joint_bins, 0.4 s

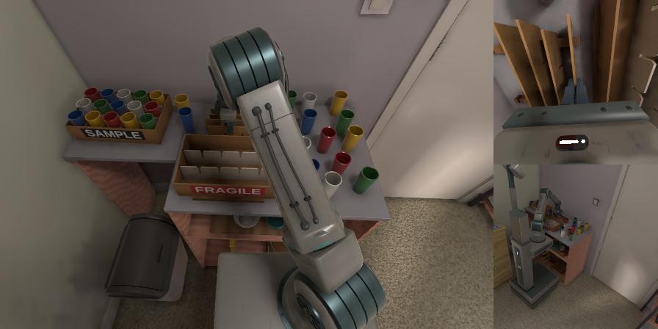R joints -33 46 -18 87 17 50 101, 605 207 52, 1 0 -100, -100 4 -1, 3. Torso joints 483. Base. Head 0 54. Camera -4 150 684, 58 0 -81, 0 -100 0

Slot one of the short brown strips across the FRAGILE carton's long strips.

127 122 126 126 126 136 130 0 128 128 128 128 128 128
